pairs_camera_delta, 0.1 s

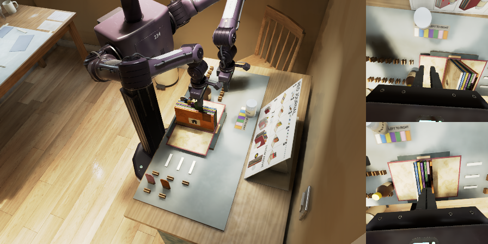R 80 -85 1292, 10 61 79, -37 76 -54, 1. L 209 -164 1353, 11 61 78, -37 76 -54, 14. Base. Camera 1185, -10 -61 -79

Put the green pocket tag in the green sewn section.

R: position x=+2 y=+11 z=+15 grip=-1 | L: position x=+0 y=+0 z=+0 | base forward=+0 left=+0 turn_left=+0.0
